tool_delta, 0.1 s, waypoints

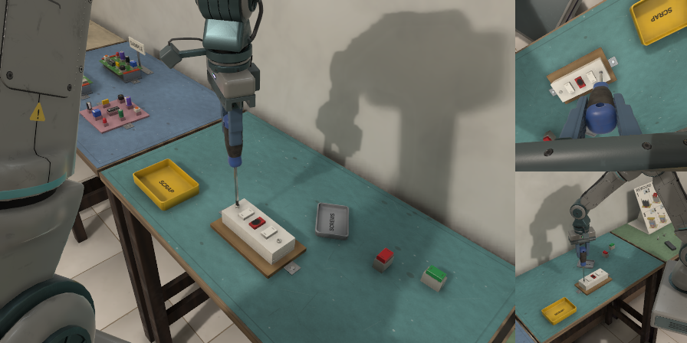R -36 370 592, 1 100 1, -34 -1 94, 31. Base. Camera 589, 1 61 79, 100 -2 0

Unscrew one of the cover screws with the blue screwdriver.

R501497504500501462491 B500500500
